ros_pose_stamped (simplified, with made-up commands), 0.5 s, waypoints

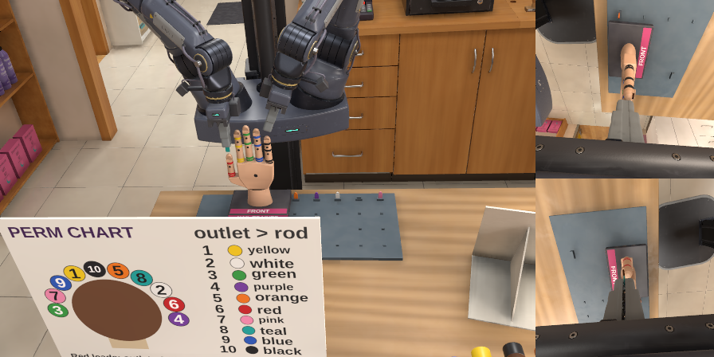R 408 -105 1025, 0 0 -100, -99 11 0, 1. L 410 4 1061, -4 -37 -93, 99 -11 0, 0. Camera 1580 64 1737, -81 -5 -58, 0 100 -9
right_pose: {position: {x: 0.4076, y: -0.1047, z: 1.0247}, orientation: {x: -0.667, y: 0.745, z: 0.001, w: 0.001}}
right_gripper: {position: 0.0012}
left_pose: {position: {x: 0.4098, y: 0.0038, z: 1.0611}, orientation: {x: 0.732, y: 0.655, z: -0.141, w: 0.126}}
left_gripper: {position: 0.0000}

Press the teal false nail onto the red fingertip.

right_pose: {position: {x: 0.4075, y: -0.1048, z: 1.0027}, orientation: {x: -0.667, y: 0.745, z: 0.001, w: 0.000}}
right_gripper: {position: 0.0000}
left_pose: {position: {x: 0.4097, y: 0.0036, z: 1.0411}, orientation: {x: 0.732, y: 0.655, z: -0.141, w: 0.125}}
